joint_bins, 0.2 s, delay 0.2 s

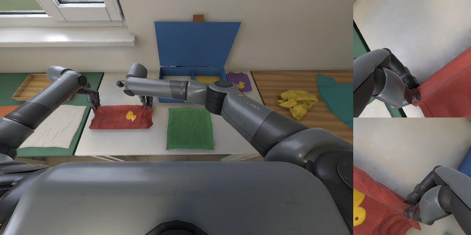R joints 67 0 -76 64 60 -81 76, 490 181 44, -53 -2 -85, 85 1 -53, 0, tips 15 38 124, 24 53 126, 6 53 125, -13 48 121. L joints 14 67 -24 92 67 -77 16, 482 464 44, -53 -1 -85, -85 -1 53, 0, tips 16 -37 124, 24 -50 125, 6 -50 125, -13 -48 121. Torso joints 671. Base. Head 0 63. Camera 113 0 625, 45 0 -89, 0 -100 0

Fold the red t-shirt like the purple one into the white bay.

128 127 127 126 128 129 127 0 128 128 128 128 128 128 128 128 128 128 128 128 129 127 127 126 127 129 127 0 128 128 128 128 128 128 128 128 128 128 128 128 128 128 128 128 128 128
